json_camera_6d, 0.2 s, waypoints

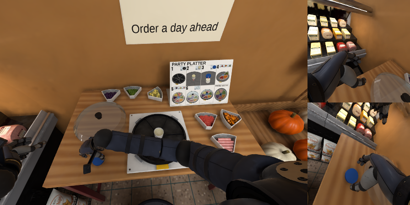R -286 260 623, 0 68 74, -98 -16 15, 73, tips 15 3 125, 24 91 126, 6 91 126, -10 40 66, -22 39 59. L -487 162 529, 11 -13 99, 99 10 -10, 52, tips 15 -13 124, 24 -80 125, 6 -80 125, -10 -40 66, -22 -39 60. Base. Head -17 47. Camera 1544, 0 -68 -73
{"right": {"position": [-0.286, 0.260, 0.623], "rotation": [-0.221, 0.718, -0.661, -0.975, -0.160, 0.153], "gripper": 0.073, "thumb": [0.015, 0.003, 0.125], "index": [0.024, 0.091, 0.126], "middle": [0.006, 0.091, 0.126], "ring": [-0.010, 0.040, 0.066], "little": [-0.022, 0.039, 0.059]}, "left": {"position": [-0.487, 0.162, 0.529], "rotation": [0.084, -0.987, -0.136, 0.990, 0.098, -0.097], "gripper": 0.052, "thumb": [0.015, -0.013, 0.124], "index": [0.024, -0.080, 0.125], "middle": [0.006, -0.080, 0.125], "ring": [-0.010, -0.040, 0.066], "little": [-0.022, -0.039, 0.060]}, "base": [0.000, 0.000, 0.000], "head": [-0.299, 0.825]}

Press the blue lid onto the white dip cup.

{"right": {"position": [-0.286, 0.259, 0.622], "rotation": [-0.223, 0.716, -0.661, -0.975, -0.163, 0.152], "gripper": 0.073, "thumb": [0.015, 0.003, 0.125], "index": [0.024, 0.091, 0.126], "middle": [0.006, 0.091, 0.126], "ring": [-0.010, 0.040, 0.066], "little": [-0.021, 0.039, 0.059]}, "left": {"position": [-0.487, 0.162, 0.528], "rotation": [0.084, -0.987, -0.136, 0.991, 0.098, -0.096], "gripper": 0.052, "thumb": [0.015, -0.013, 0.124], "index": [0.024, -0.081, 0.125], "middle": [0.007, -0.081, 0.125], "ring": [-0.010, -0.040, 0.066], "little": [-0.022, -0.039, 0.060]}, "base": [0.000, 0.000, 0.000], "head": [-0.299, 0.825]}
